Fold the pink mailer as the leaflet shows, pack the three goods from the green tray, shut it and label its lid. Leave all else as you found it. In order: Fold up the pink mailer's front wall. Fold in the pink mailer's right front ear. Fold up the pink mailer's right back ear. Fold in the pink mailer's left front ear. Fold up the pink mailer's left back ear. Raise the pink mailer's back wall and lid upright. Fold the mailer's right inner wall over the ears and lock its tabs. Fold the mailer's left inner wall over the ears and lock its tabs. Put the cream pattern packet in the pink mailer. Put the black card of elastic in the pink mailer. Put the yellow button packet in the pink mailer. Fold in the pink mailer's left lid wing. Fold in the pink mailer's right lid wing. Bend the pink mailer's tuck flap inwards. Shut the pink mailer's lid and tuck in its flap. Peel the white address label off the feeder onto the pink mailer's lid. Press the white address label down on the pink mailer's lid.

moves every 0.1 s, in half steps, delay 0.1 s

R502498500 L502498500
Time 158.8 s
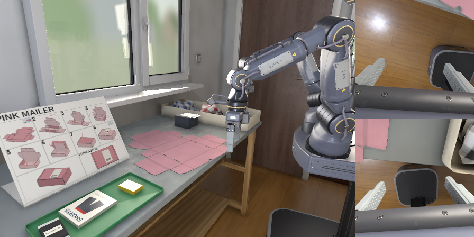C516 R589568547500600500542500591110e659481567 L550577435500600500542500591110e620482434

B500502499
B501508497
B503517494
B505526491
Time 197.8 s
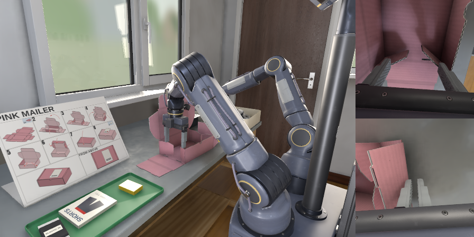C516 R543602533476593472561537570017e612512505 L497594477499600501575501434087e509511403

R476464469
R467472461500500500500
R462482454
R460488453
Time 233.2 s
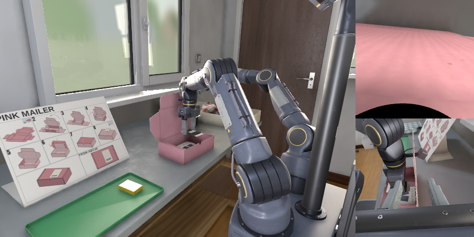C516 R521545537441541430423500564046e608528519 L513589504500600500565500576051e533513430

hold
hold
L499498496
L497498495
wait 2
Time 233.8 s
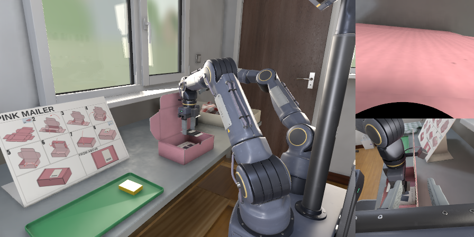C516 R521545537441541430423500564046e608528519 L513589503500600500565500576051e533513429

hold
L501522496
L501548496
L500566498
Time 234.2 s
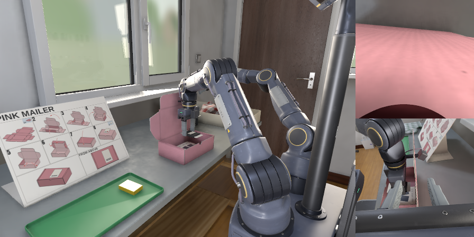C516 R521545537441541430423500564046e608528519 L512593503500600500565500576051e533513430

L500568498
L500552498
L501532496
L500514498
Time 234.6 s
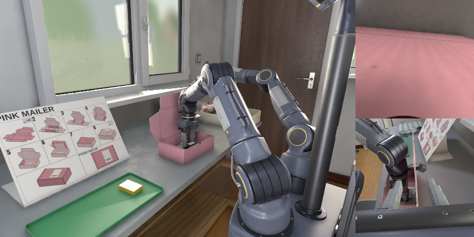C516 R521545537441541430423500564046e608528519 L512605503500600500565500576051e532516433

L498506498500500500510
L498502498500500500509
hold
hold
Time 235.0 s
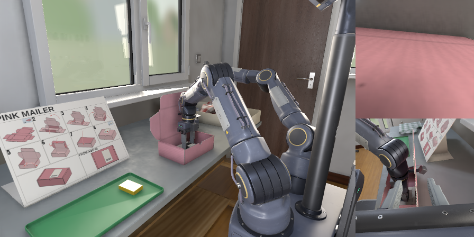C516 R521545537441541430423500564046e608528519 L512607503500600500565500576057e532517434

hold
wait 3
L500466498
L501432496
L496402489
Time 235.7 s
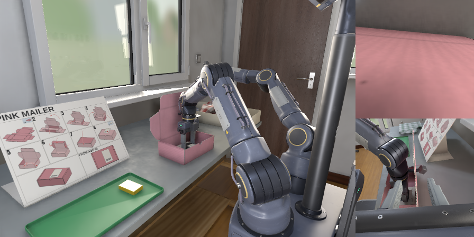C516 R521545537441541430423500564046e608528519 L512605503500600499565500576060e532516433

L489396475500500500509
L469418441
L452454407
L441484390500498500500
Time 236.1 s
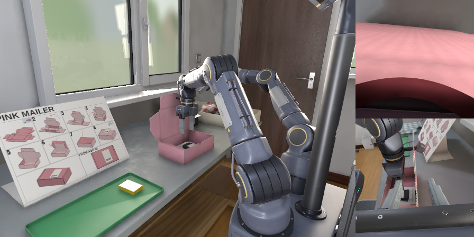C516 R521545537441541430423500564046e608528519 L509585497500600500565500576060e532509424

L437492387500496500500
L441494388500494500500
L438494383500492500500
L441500388498494500500
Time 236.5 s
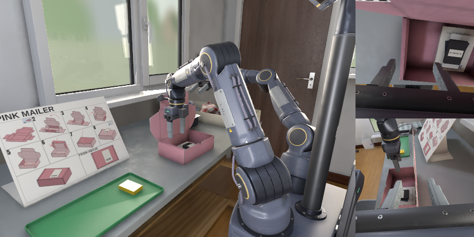C516 R521545537441541430423500564046e608528519 L497583474500600501563500578069e528502405

L437506389498494500500
L436512393500494500500
L434518391500492502500
L436524393500492502500
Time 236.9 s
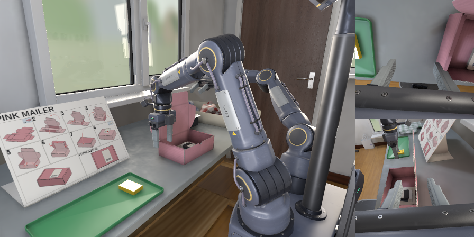C516 R521545537441541430423500564046e608528519 L483584451500600501559499581069e526499390

L434526395498494500500
L431530396498494500500
L432536403500494500500
L442536421e481508502
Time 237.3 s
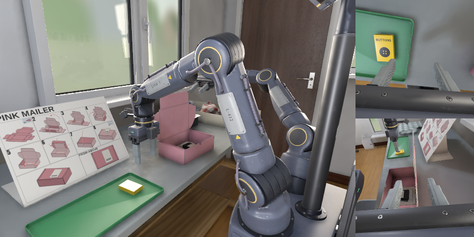C516 R521545537441541430423500564046e608528519 L469590429500600500555500584069e523499382

L453532440500498502500
L475516471500498502500
L492504488
hold
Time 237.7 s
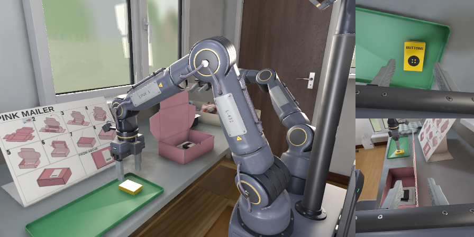C516 R521545537441541430423500564046e608528519 L459597416500600500553500585069e520501382

hold
hold
hold
L504500503
hold
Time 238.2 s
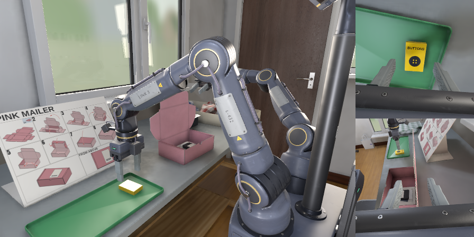C516 R521545537441541430423500564046e608528519 L459597416500600500553500585069e520501382

hold
hold
L502512498
L501528496
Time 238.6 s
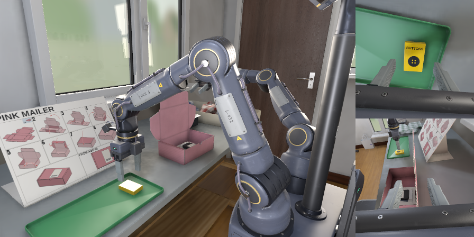C516 R521545537441541430423500564046e608528519 L459597416500600500553500585069e520501382

L501544496
L501550496500498500500
L500542498
L500528498
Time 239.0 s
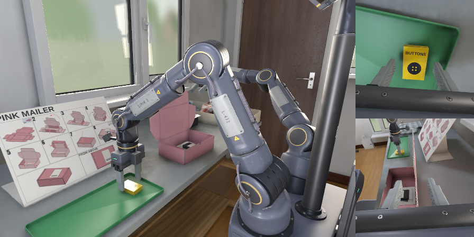C516 R521545537441541430423500564046e608528519 L459606416500600500552500585069e517503385

L502514500
L502504498
hold
L500498498500500500472
hold
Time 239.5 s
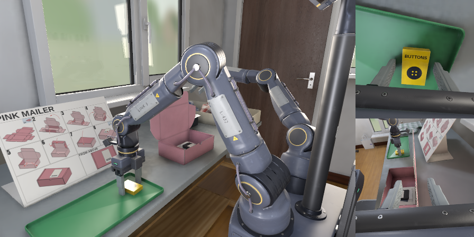C516 R521545537441541430423500564046e608528519 L459609416500600500552500585069e515504387

hold
hold
hold
hold
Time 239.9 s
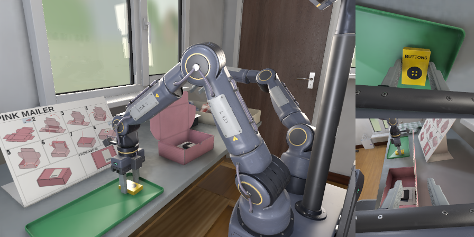C516 R521545537441541430423500564046e608528519 L459609416500600500552500585044e515504387

hold
hold
L502476500500500500496
L504450503
L516424522500504500500
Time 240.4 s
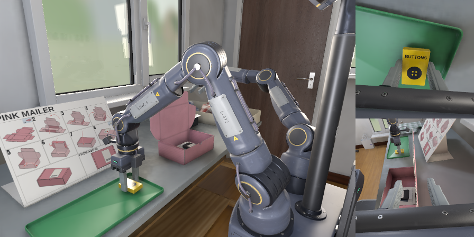C516 R521545537441541430423500564046e608528519 L459606416500600500552500585044e516503386

L533414548500508500500
L548426575500510500500
L559450590500510500500
L566460599500510500500
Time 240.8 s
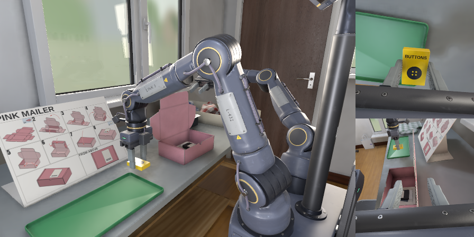C516 R521545537441541430423500564046e608528519 L467591428500600500557500582043e522500383

L566464599500510500500
L567468603500512498500
L563480602500510498500
L563492604500506500500
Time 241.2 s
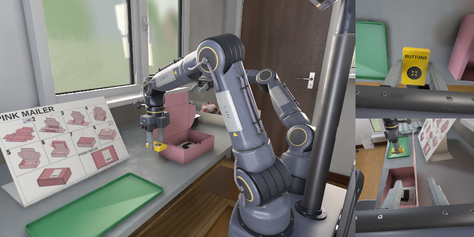C516 R521545537441541430423500564046e608528519 L480584450500600499563500578043e525499389

L562502606502504500500
L563510604
L561518600
L555524582
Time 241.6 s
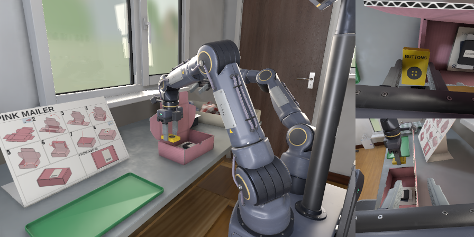C516 R521545537441541430423500564046e608528519 L494585472500600500565500576043e527502403

L545524558
L527516530
hold
L500498498
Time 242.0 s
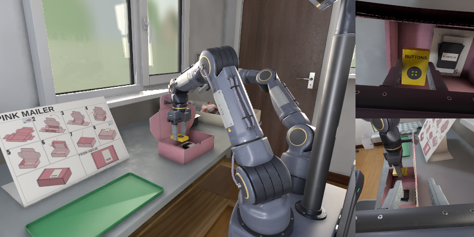C516 R521545537441541430423500564046e608528519 L501589483500600500565500576043e529505414

L500498498
hold
hold
L499498496
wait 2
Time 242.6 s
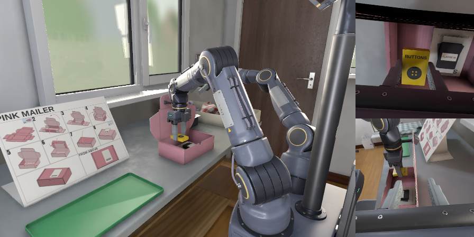C516 R521545537441541430423500564046e608528519 L501589483500600500565500576043e529505414

L498500498
hold
hold
L500526498
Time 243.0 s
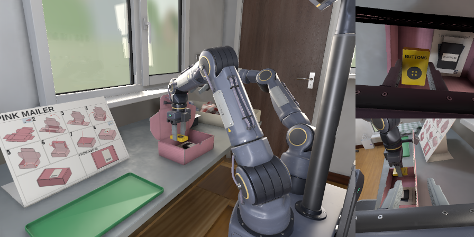C516 R521545537441541430423500564046e608528519 L501589483500600500565500576043e529505414

L500556498
L501578496
L498582498
L500562498
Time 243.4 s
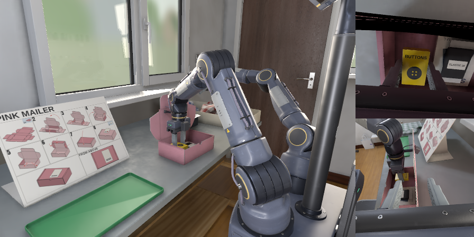C516 R521545537441541430423500564046e608528519 L501602483500600500565500576043e527507417

L500534498
L500514498
L501506496500500500510
hold
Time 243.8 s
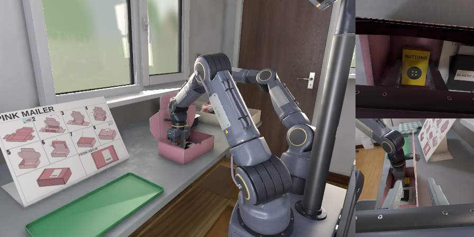C516 R521545537441541430423500564046e608528519 L501609483500600500565500576043e526510420

hold
hold
hold
hold
L500470498
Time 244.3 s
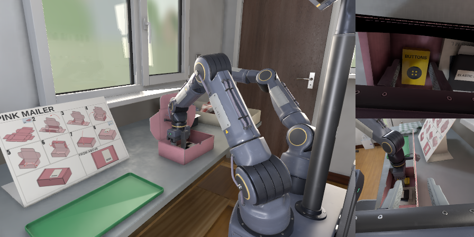C516 R521545537441541430423500564046e608528519 L501609483500600500565500576053e526510421

L500440498500498500500
L499410496501486494500
R499498494 L494394491501470484460
R484500478 L479394471503454476460
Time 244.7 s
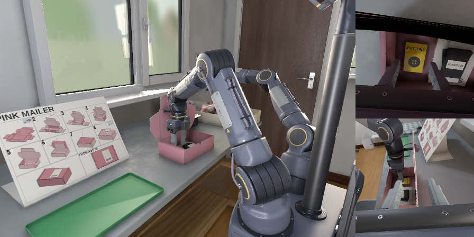C516 R521545537441541430423500564046e608528519 L501595483503600501560498580053e527507416

R469504461 L465404452504440470460
R453508441498500498500 L450422433505434466460
R444514434 L440434425505432464465
R446516434498502498500 L433440429503434464500
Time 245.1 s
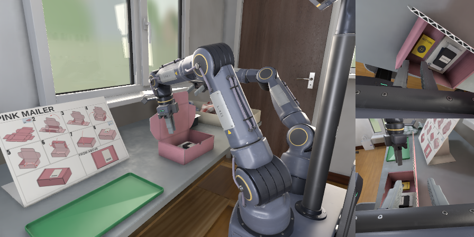C516 R514547528442541430423501564046e607525517 L492577472523597509519486597014e523503405

R451518439500502500460 L426434440503434464500
R458514445500500500460 L422428462505434466500
R464512454500500500460 L420430490505434466500
R479508473 L423446529503434466500
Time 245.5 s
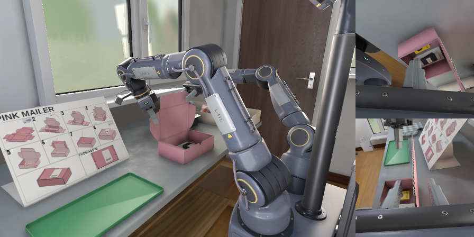C516 R504550516442541430424502565046e604523514 L476562462538588528467485593000e517504397

R494502491 L432468564502436468500
R502498498500500500465 L450488578504444472500
L474506570504458478500
L505532556502474488500e498512528
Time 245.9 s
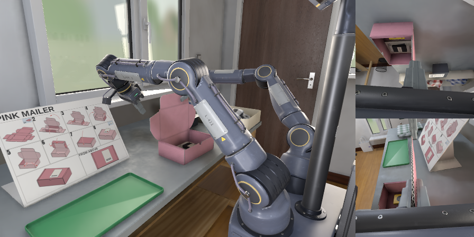C516 R501551514441541430424502565003e603523514 L463556474541578547429495570000e507513404

L531550539e517494516
L542542517504500503500e525480499
L538524495505500505500
L535508478510500510500
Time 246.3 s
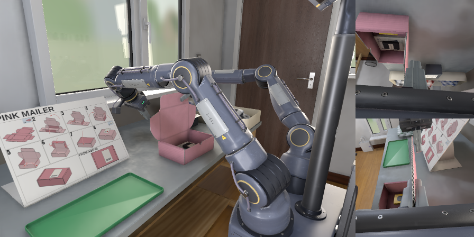C516 R502551514441541430424502565002e603523514 L469565480539577551424496565000e509512407

L534502474513500517500
R500498500 L540498475516500520500
L549498481516502520500
L556500495516502522500
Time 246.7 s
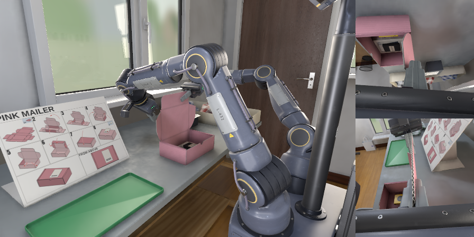C516 R502551513444541428422503563002e602523514 L476565476530575559425480563000e518504396

L558500508516502522500
L553498519516502520500
L545498528516502520500
L535498538516502520500
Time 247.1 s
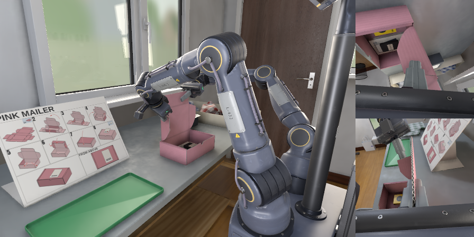C516 R502551514443541429423503564002e602523514 L486565478519571568429462560000e525499385

L524498544518500520500
L513498547518500520500
L505498546516502520500
L498500540513502515500
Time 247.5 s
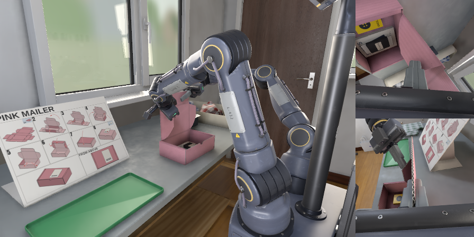C516 R502551514442541430424502564002e603523514 L490565488509564577436444554000e527498383

L494500529510500510500
L496498518
L500498510502500502500
hold
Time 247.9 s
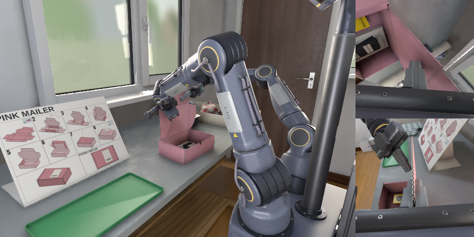C516 R502551514441541430424502565002e603523514 L489566493505560580440438551000e526499386

hold
L500498500
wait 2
L498482477499504485500
R501498494500498500538 L495462454496506469540
